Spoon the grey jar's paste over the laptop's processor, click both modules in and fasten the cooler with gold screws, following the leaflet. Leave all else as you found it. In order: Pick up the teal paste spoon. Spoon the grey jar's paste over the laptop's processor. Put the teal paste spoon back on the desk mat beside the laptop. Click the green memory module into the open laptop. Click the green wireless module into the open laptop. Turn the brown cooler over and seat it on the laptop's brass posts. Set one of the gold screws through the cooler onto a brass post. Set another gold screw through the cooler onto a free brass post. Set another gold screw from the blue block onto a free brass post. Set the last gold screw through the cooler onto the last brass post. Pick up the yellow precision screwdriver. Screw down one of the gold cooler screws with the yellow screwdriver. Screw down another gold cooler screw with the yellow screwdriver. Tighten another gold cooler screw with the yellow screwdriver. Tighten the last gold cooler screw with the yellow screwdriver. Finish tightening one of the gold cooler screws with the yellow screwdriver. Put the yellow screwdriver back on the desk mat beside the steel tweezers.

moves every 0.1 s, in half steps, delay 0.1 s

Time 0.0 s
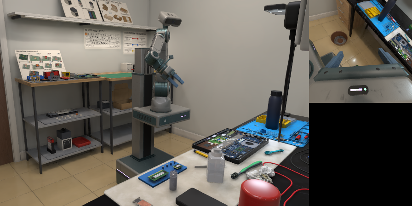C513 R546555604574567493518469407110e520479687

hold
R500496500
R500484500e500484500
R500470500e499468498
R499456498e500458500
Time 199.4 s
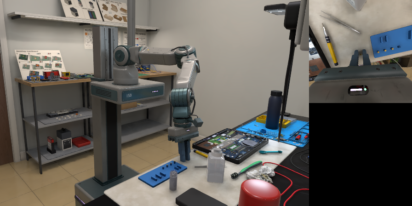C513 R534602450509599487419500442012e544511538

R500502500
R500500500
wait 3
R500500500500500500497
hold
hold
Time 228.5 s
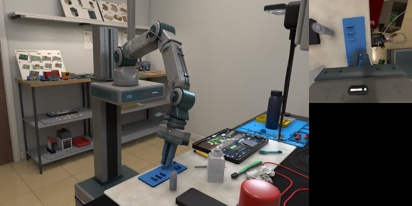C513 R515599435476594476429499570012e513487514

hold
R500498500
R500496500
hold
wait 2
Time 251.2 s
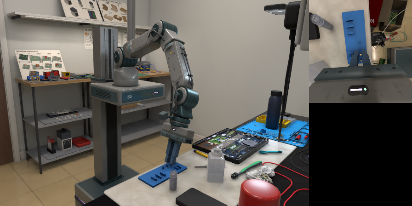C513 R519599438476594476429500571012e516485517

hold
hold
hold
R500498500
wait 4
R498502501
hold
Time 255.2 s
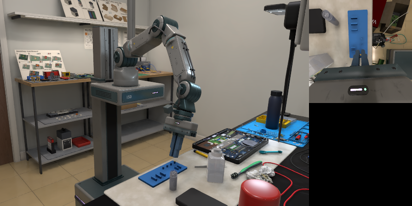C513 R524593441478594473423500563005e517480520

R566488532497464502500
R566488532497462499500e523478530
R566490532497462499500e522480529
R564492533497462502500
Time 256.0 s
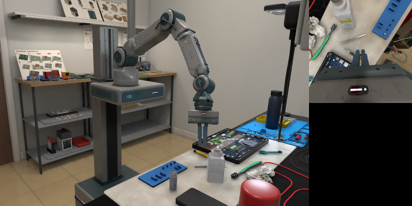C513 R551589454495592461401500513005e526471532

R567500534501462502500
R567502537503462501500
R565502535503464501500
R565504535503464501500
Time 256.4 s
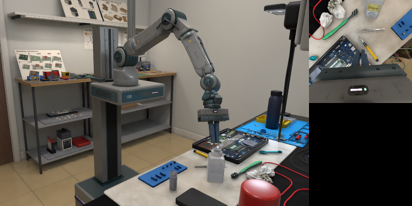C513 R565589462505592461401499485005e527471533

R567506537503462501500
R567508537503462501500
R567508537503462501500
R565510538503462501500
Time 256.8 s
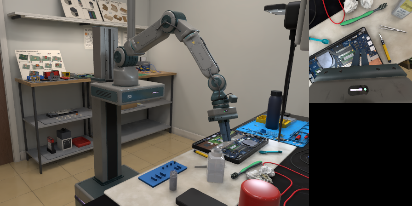C513 R580590469514593466409499459005e527472532

R564510536503462501500
R560510534503464501500
R552512530503470501500
R535520519503480501500
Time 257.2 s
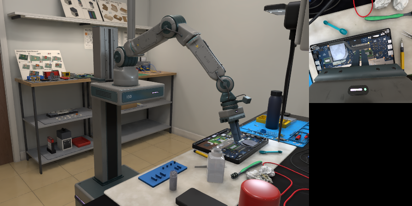C513 R593593477522594473424499436005e526477529

R517528510
R505520504500498500500
R503506501
hold
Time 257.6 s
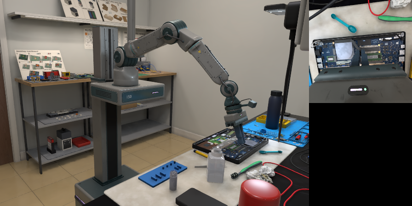C513 R598597480524594476430500429005e528482527

hold
R499502498
R499504496
hold
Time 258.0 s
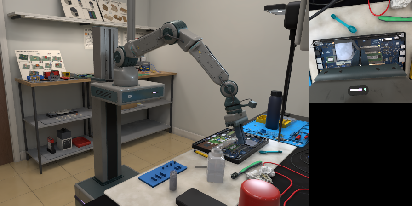C513 R598597480524594476430500429005e528483527

hold
hold
R499500498
R499502498
hold
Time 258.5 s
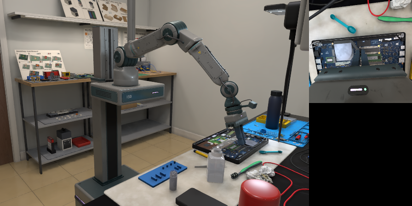C513 R598598479524594476430500429005e528483527

hold
R500500500
hold
hold
R500502500
R500504500
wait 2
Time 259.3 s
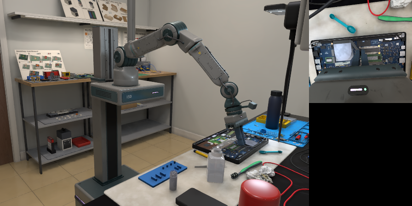C513 R598598479524594476430500429005e528484526

hold
R500498500e503496505
R500496500e503496505
Re501498502
hold
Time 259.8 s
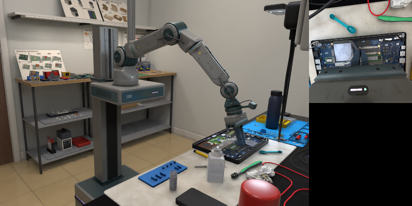C513 R598598479524594476430500429005e528483527

R500500500
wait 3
R500502500
hold
hold
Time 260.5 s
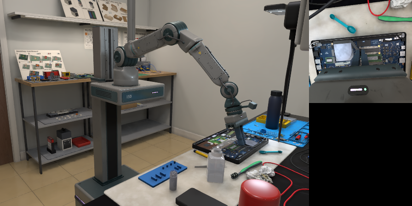C513 R598598479524594476430500429005e528484527

hold
R500500500
R500502500e498504501
R500504500e498504501
Re500502500
hold
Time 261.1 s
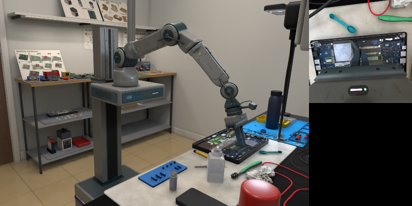C513 R598599479524594476430500429005e528484527

hold
hold
R500500500500498500510
R500500500500498500504
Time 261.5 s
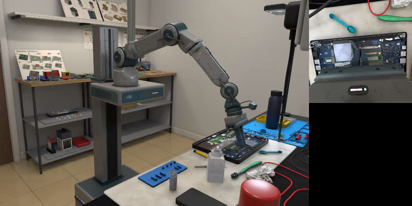C513 R598599479524594476430500429005e528484527

hold
hold
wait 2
R500486500500502500507
R500474500
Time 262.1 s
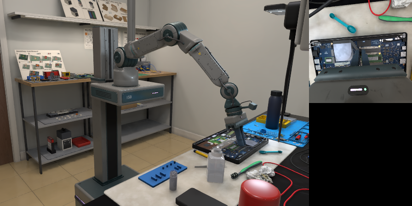C513 R598599479524594476430500428008e528484527

R500478500
hold
R500500500
hold
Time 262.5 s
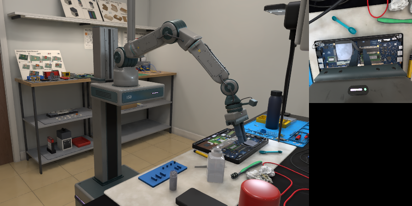C513 R598595479524594476430500429015e527482527

hold
hold
R487486492499506498500
R471474483499516498500
R453474474497526499500
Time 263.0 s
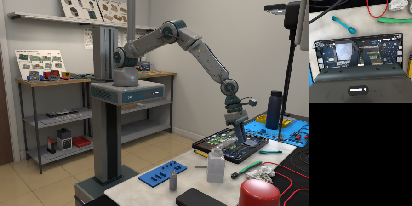C513 R597595479524594475429500430015e527481528

R441486468497532499497
R436492464497536499500
R435490462496538498500
R435490462496538498500
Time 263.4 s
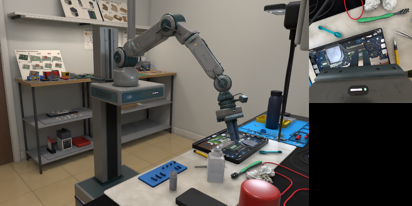C513 R586591472518593469415499447012e526474530

R435490462497538499500
R435492465496538501500
R437492465496538501500
R439492467497538499500
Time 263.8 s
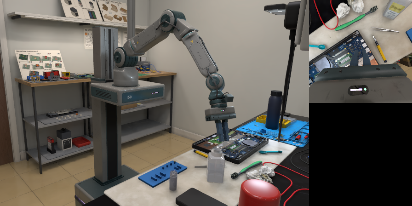C513 R572589464510592462404499473012e526471533

R439494467497538499500e510500510
R440496469494536499500
R444498471494536499500
R440500469499538498500
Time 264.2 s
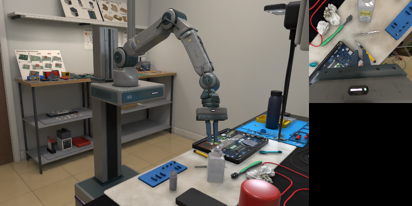C513 R559587457499591458400499500012e528470535

R434502468502538499500
R431504467503538498500
R431508470504536499500
R432512472506536498500
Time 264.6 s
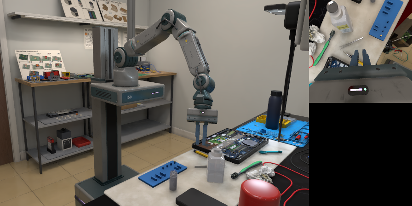C513 R546587451489591460404501528012e526472532

R437516475506538498500
R441516478505538497500
R442516479505536497500
R446516481507534495500
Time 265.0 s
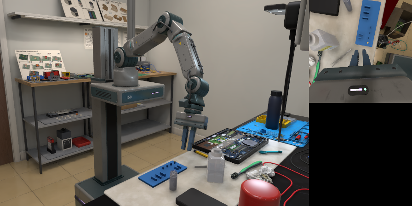C513 R532590445480592467415501553012e522476525

R454518483506530498500
R470526489504520499500
R487530495
R494520499500502500500
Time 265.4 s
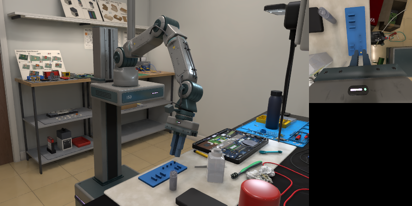C513 R523595442476594476428499570012e518481520

hold
R500500500
hold
hold
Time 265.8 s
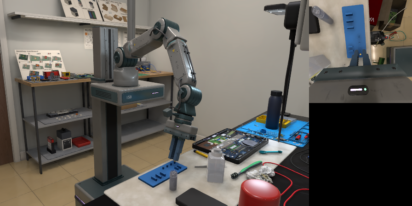C513 R522597442476594476429499570012e518483519

R502504499
R502506499
R502506499
hold
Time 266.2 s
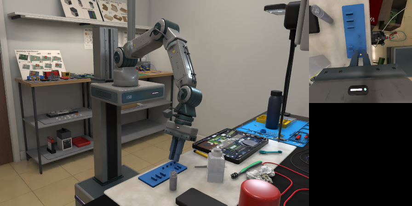C513 R522598442476594476429499570012e518484519

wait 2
R498502501
hold
R498502501
hold
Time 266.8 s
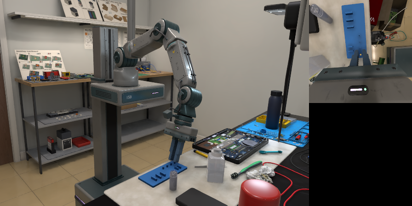C513 R522598442476594476429499570012e518484519

hold
hold
hold
R501496502
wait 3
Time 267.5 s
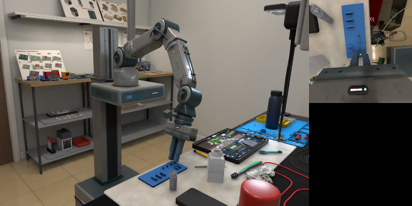C513 R522598442476594476429499570012e518484519

R501502497
R501504497
hold
hold
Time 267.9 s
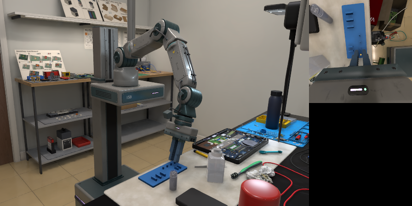C513 R522599442476594476429499570012e518484519

hold
R498498501
R498496501
hold
hold
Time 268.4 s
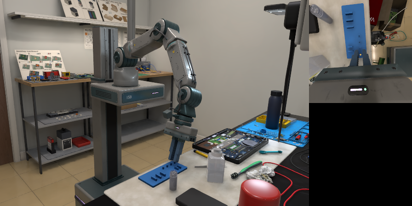C513 R522598442476594476429499570012e518484519

hold
R501502502
R501504502
hold
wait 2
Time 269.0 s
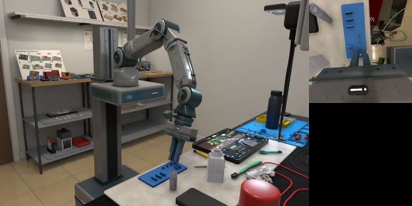C513 R522599442476594476429499570012e518484519

R502498499
R502496499
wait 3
R497502499
hold
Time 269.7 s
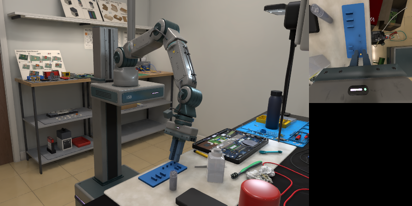C513 R523598442476594476429499570012e518484519

R500502500
hold
hold
hold
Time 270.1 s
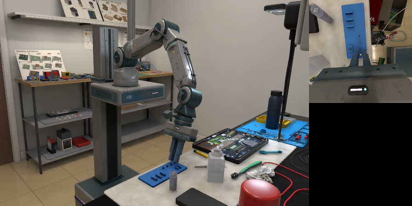C513 R522599442476594476429499570012e518484519

hold
hold
R500502500
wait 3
R498500501500500500497
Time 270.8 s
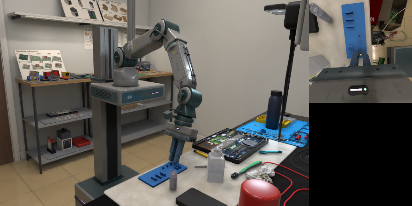C513 R522599442476594476429499570012e518484519

hold
hold
R500498500500500500497
hold
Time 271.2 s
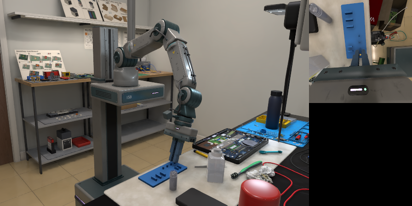C513 R522599442476594476429499570004e518484519

R502500499
hold
R500500500
R500500500500500500509
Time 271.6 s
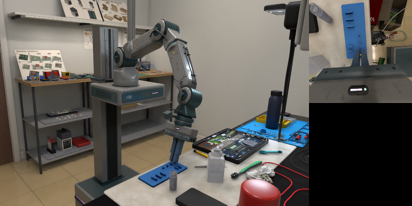C513 R522599442475594476429499570004e518484519

hold
hold
hold
R500500500499500498509
hold
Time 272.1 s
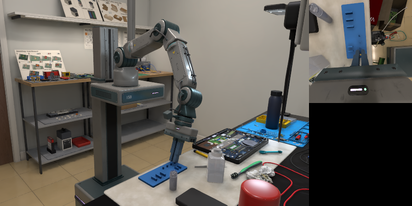C513 R522599442476594476429499570005e518484519

hold
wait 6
R500496500
R500492500
R500492500
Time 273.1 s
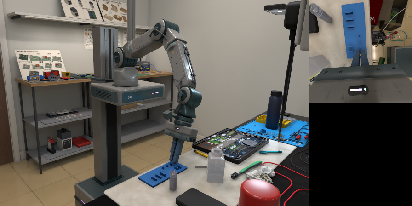C513 R522599442476594476429500570005e518484519

hold
hold
R511482505500494500500
R524468510498486501500e514472520
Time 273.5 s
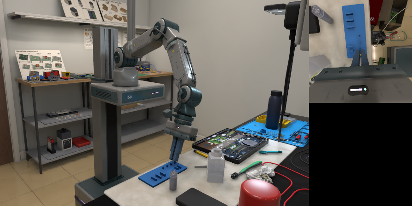C513 R522598442476594476429500570005e518483519

R543468517497476502500
R557482524497468502500
R566488525497464502500
R567488527498462501500
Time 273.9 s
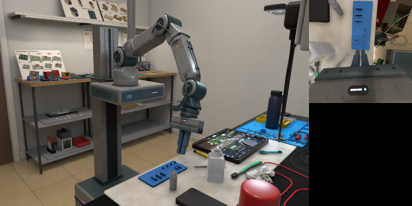C513 R531592445480593471418500558005e521478524

R567490527498462501500
R566488525496462501500
R567490527496464501500
R565492528496464501500
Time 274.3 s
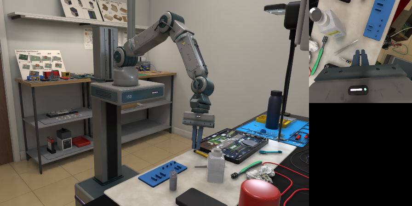C513 R545590450488593464406500533005e525474529

R567494527496462501500
R568494528498462501500
R571496529500462500500
R575500531500462500500
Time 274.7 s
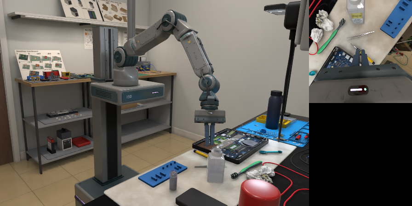C513 R559589456497592460400500506005e527472532

R577502534501464502500
R580504535504464502500
R580506535503462501500e508516497
R579510533504462499500e508522494
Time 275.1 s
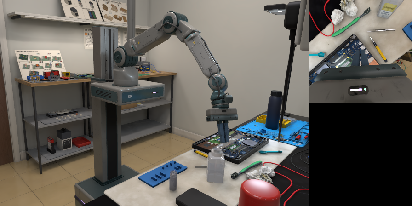C513 R576589463507592462402499479005e528474533

R579510538504462499500e509526492
R578510536504464502500e504530488
R574510534503466501500e505534487
R564514529503468501500e504534488
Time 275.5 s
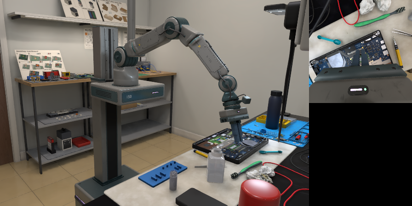C513 R592591471516593468412499453005e530479531

R542522519503478501500e509534492
R520528508
R507522503
hold
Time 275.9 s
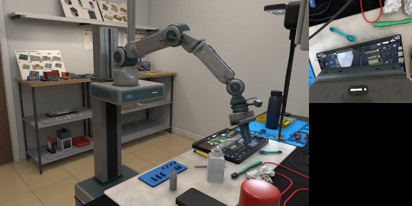C513 R602596475520594473420500439005e532486530

hold
hold
R500502500
R499502498
hold
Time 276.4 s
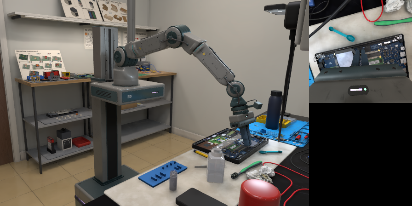C513 R602597475520594473420500440005e532487530

R499500498
hold
hold
R500502500
R500506500e500506500
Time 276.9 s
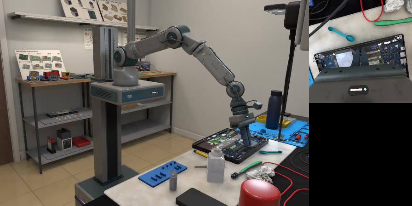C513 R602597475520594473420500440005e532487529

R500508500e498508501
hold
hold
hold
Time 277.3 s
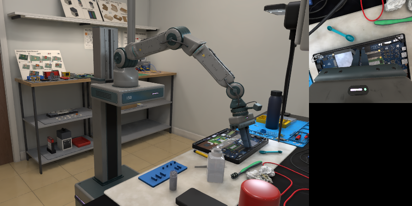C513 R602598475521594473420500440005e532489529

hold
hold
hold
R500498500
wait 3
R500500500500500500510
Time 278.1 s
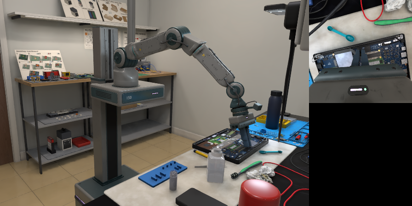C513 R602598475520594473420500440005e532489529

R500500500500500500504
hold
hold
hold
